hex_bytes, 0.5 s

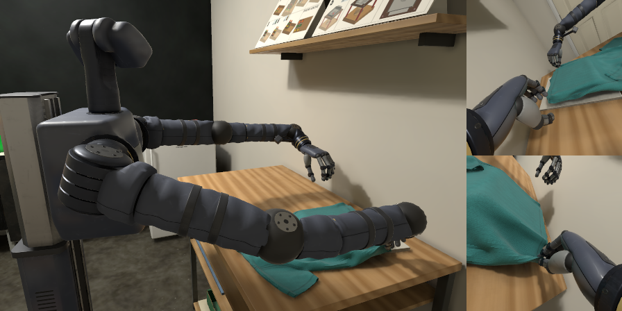R 419 450 731, 27 93 26, 14 -30 94, 0, tips 14 43 124, 21 54 127, 3 46 125, -12 47 121, -27 49 109. L 314 367 1050, 16 92 -35, -50 38 78, 40, tips 15 -19 124, 21 -74 126, 4 -74 126, -13 -74 122, -27 -77 109. Base. Camera 1300, 0 26 97, 100 1 0

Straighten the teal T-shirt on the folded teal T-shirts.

75F7C574B81D7C68E9FFF800800800800800800800800800800800800800800800800800800800800800950800800800800800800800800800800800800800800800800800800
